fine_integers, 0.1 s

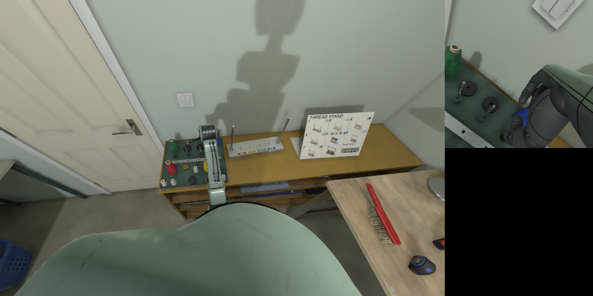R 570 359 166, 7 5 -100, 81 58 8, 14, tips 22 32 128, 24 78 130, 8 52 88, -13 48 79. Base. Head 24 54. Camera 97 30 865, 54 24 -81, 41 -91 0
57046,35942,16624,14112,27602,1128,1383,2249,3203,12786,2376,7753,12965,804,5237,8818,-1347,4837,7929,0,0,0,4203,9374

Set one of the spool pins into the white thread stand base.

57076,38541,14825,13659,27803,1233,1649,2257,3154,12852,2308,8123,13075,802,5241,8941,-1349,4845,8046,0,0,-3,4200,9374
